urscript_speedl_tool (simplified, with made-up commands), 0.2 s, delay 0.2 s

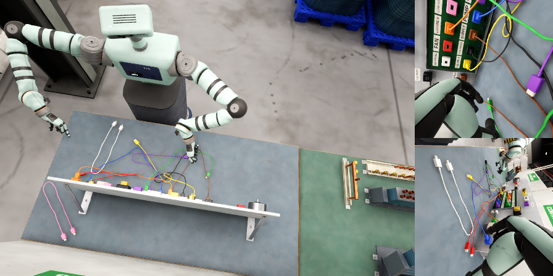R -682 1121 435, -16 87 -47, 95 0 -32, 60, tips 13 -11 103, 13 88 104, 5 36 62. L 15 1217 351, 50 86 -5, 9 0 100, 19, tips 14 -17 90, 14 -61 91, 6 -37 63. Base. Camera 1290, 6 93 35, 100 -6 0

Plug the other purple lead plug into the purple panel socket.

right: speedl(in_tool([0.000, 0.000, 0.000, 0.00, 0.00, 0.00]), a=5)
right: rq_move(64)
right: set_thumb([0.000, 0.000, 0.000])
right: set_index([0.000, 0.000, 0.000])
right: set_middle([0.000, 0.000, 0.000])
left: speedl(in_tool([0.000, -0.004, 0.002, 0.00, 0.00, 0.00]), a=5)
left: rq_move(193)
left: set_thumb([0.000, 0.000, 0.000])
left: set_index([0.000, 0.000, 0.000])
left: set_middle([0.000, 0.000, 0.000])
set_base([0.000, -0.118, 0.00])
